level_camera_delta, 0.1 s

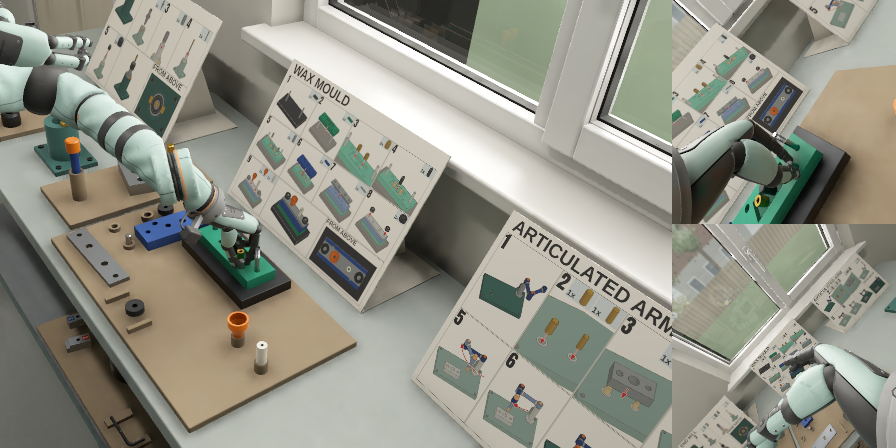R -304 326 782, -8 17 98, 92 40 1, 81, tips 13 -10 103, 18 89 104, 3 90 105. L -88 760 923, 2 100 1, -91 2 -41, 0, tips 13 -30 105, 13 -49 106, 6 -37 57. Camera 827, 5 59 81, 100 -9 0

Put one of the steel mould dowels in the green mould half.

R500500500500500500500 L500499500500500500501t500501500i500499500m500500500
